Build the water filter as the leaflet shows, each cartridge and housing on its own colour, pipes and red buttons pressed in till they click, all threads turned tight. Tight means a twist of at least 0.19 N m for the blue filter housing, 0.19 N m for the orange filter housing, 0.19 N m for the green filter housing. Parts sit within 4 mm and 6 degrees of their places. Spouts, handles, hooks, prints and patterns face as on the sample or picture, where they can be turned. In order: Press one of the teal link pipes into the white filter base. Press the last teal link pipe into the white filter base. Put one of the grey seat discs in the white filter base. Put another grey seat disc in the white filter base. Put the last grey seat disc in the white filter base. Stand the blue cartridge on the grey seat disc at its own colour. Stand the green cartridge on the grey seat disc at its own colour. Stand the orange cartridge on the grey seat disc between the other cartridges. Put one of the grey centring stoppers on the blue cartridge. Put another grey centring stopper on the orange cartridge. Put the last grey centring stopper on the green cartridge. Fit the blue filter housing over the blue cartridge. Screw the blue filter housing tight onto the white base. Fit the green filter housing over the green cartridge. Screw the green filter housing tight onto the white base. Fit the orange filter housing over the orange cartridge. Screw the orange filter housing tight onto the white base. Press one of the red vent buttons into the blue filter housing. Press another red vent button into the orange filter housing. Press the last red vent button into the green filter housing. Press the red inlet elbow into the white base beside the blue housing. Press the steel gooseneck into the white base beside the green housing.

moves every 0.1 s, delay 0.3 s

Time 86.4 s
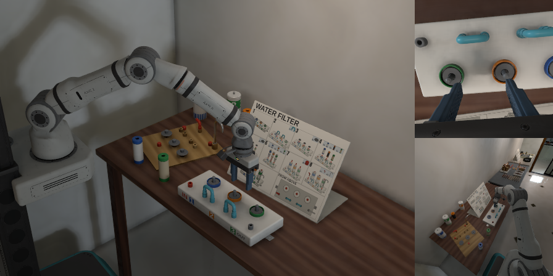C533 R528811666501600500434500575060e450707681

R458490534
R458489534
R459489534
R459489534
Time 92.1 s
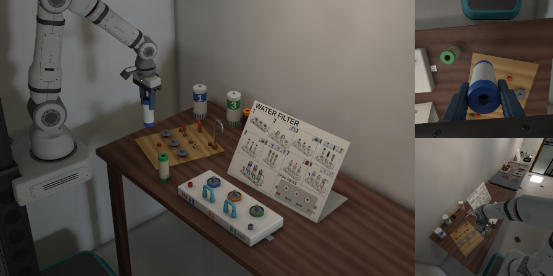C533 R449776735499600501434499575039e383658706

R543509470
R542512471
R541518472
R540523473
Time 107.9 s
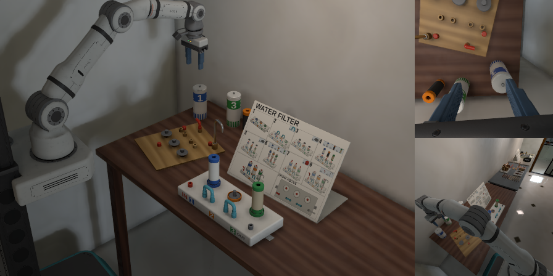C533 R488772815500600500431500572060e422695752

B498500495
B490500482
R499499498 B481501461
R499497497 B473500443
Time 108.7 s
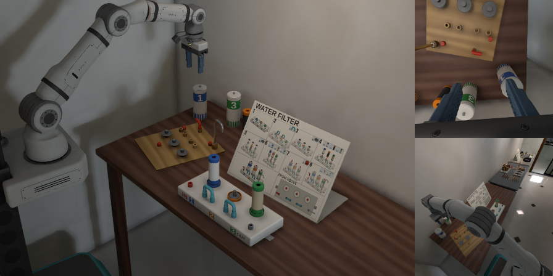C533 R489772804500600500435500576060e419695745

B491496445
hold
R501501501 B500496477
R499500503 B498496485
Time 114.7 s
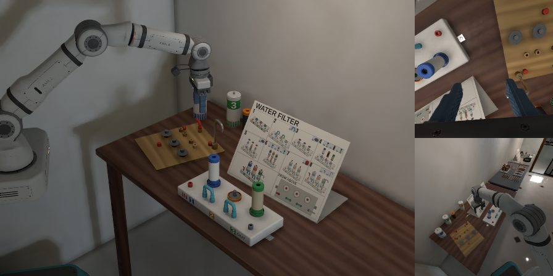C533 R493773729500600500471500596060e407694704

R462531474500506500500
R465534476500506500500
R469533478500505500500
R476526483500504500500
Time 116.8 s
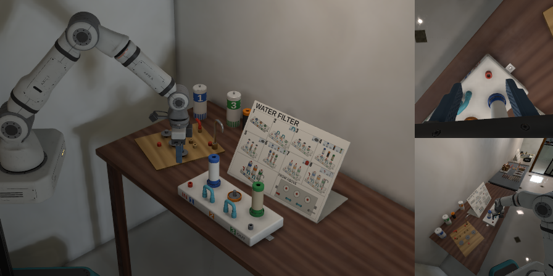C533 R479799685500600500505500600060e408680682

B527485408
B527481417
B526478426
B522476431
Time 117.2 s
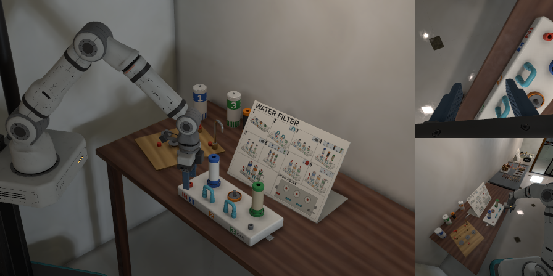C533 R487799646500600500531500595060e418680662

B519474440
R500500501 B516471453
B512468465
B508467476
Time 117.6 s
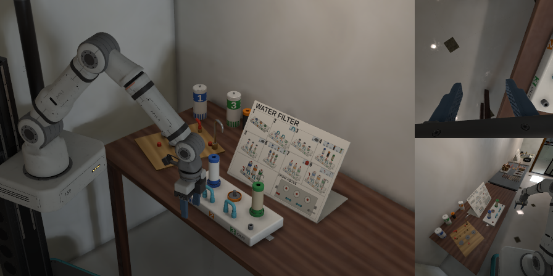C533 R488799611500600500552500585060e424680643

R500499501 B504465490
hold
R500499502 B497463512
R499499502499499500500 B498463517
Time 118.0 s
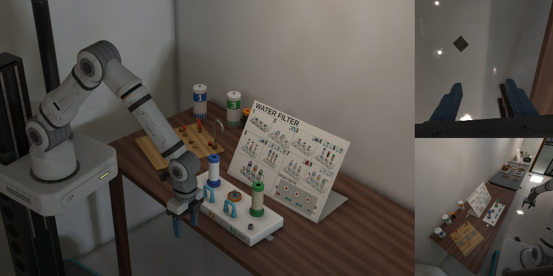C533 R485799590500600500564500577060e426680630

B499464525
B500464538
R500500501 B502465549
R500499501 B504466561
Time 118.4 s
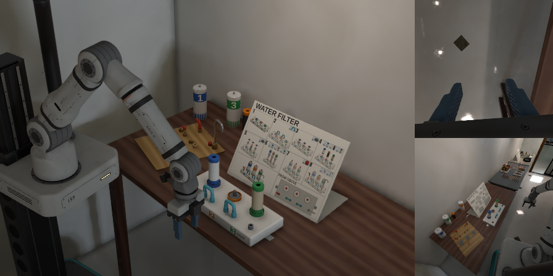C533 R485799590500600500563500577060e427680630

B505466578
R501500502 B506467593
B507469603
B509472612
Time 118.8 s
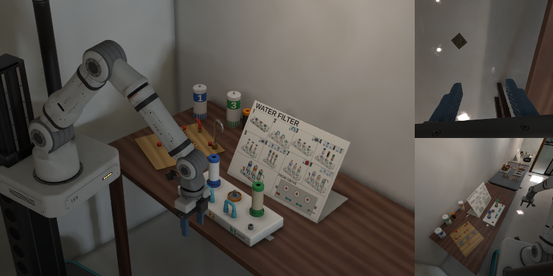C533 R491799594500600500559500580060e431680631

R501500501 B510474622
B512476630
B514480635
B515483639
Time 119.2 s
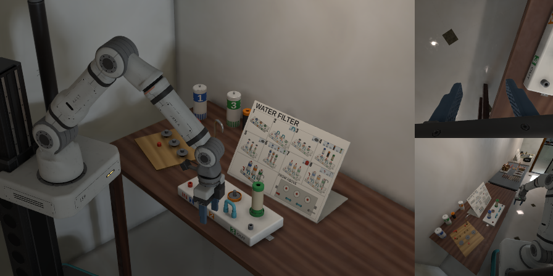C533 R504799611500600500547500588060e439680639

R500500501 B516485645
B517488647
B518492645
R501501500 B518495646
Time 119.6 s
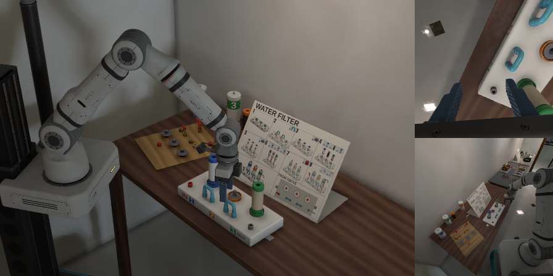C533 R518799639500600500527500596060e448680652

B519499644
R500500501500499500500 B520503636
B520507628
B521510618
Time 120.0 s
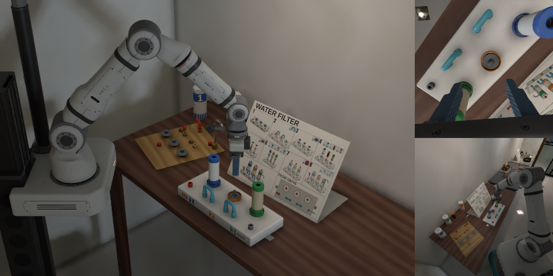C533 R526799676500600500500500600060e455680670

B519512604
R500500499 B517515588
R500499498500501500500 B516520568
R501501500 B513522557
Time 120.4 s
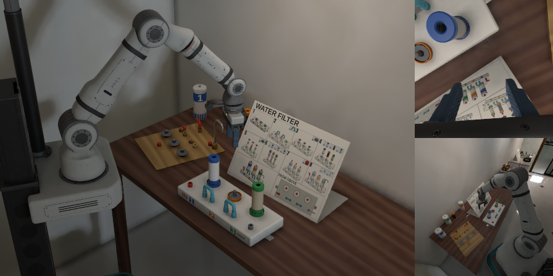C533 R523799719500600500469500595060e457680692

B510523551
R500499498 B508526542
B506528533
B504529528
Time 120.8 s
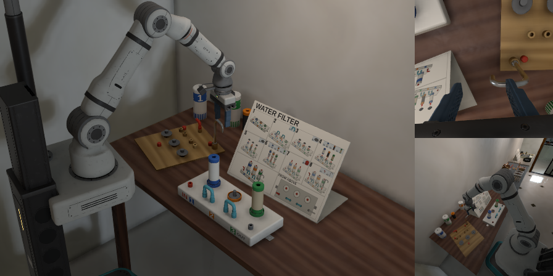C533 R514799751500600499448500586060e457680709

R500499499 B502531520
B501532512
R501500499 B499532509
hold
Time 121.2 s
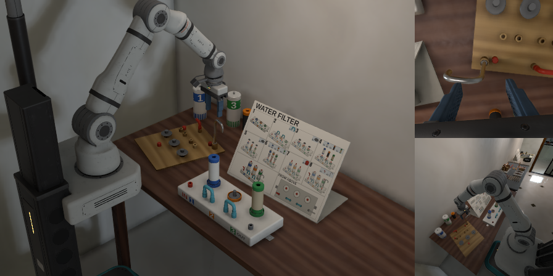C533 R507799767500600500438500578060e455680719

hold
hold
hold
hold
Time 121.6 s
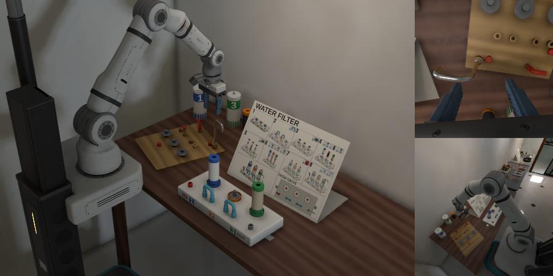C533 R506799770500600500436500577060e455680720

hold
hold
R496503505 B500500500
R493507511
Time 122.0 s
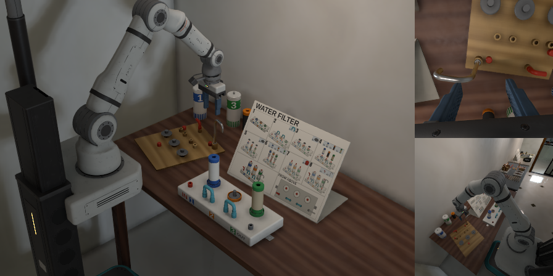C533 R505799770500600500436500577060e455680720

R490514516
R491520515
R492520512500499500500
R495516508
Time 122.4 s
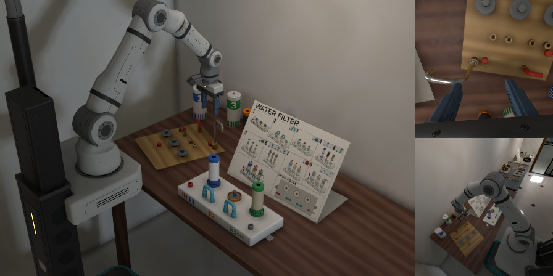C533 R503801773500600500436500577060e454681722

R497508503
R499502501
hold
hold
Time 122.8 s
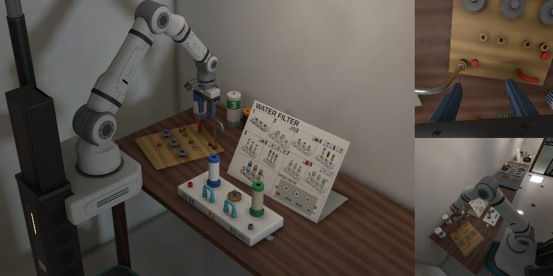C533 R500809777500600499436501576060e456685728

R507493504
R515485508
R525479514
R534476519
R541478523
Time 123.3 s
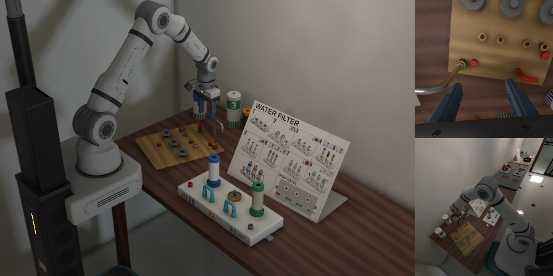C533 R501808778500600500436500576060e456686728

R545484525
R546490527
R547494527501500500500
R543498525
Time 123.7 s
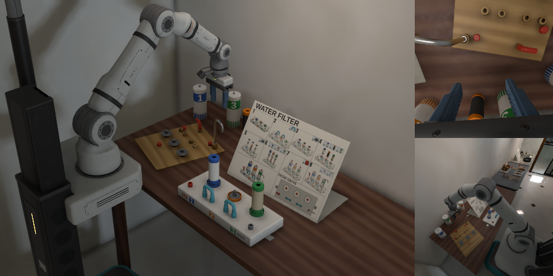C533 R515798786500600500435500576060e461690729

R537504521
R525517514
R514529508
R506530504
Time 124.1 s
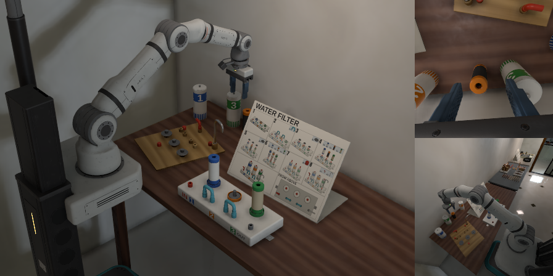C533 R535795797499600500435500576060e472708736

R502524502
R500513500
hold
hold
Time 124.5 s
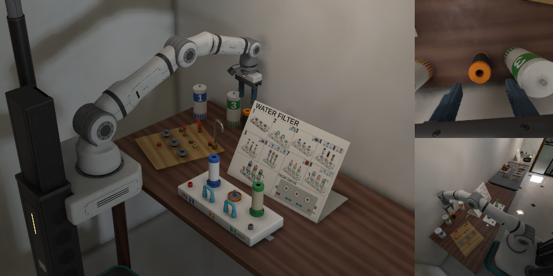C533 R542806801499600500435500576060e477723740

R500500500
R500501500
R500507496
R500514493
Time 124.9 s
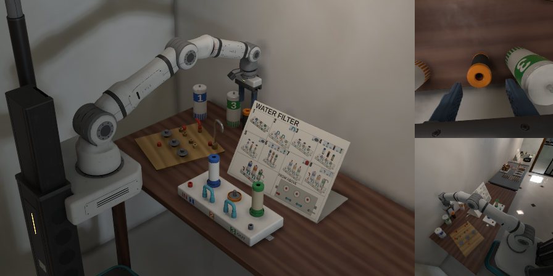C533 R543809801500600500435500576060e477724740

R501522494
R500527498
R499525500
R500518500500500500460
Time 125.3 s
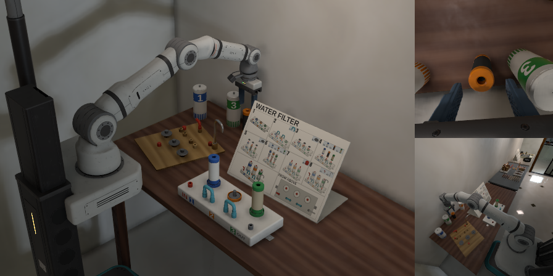C533 R543812800500600500435500576060e478724740

R500510500500500500460
R500505499500500500460
R500501500500500500460
R500500500500500500460
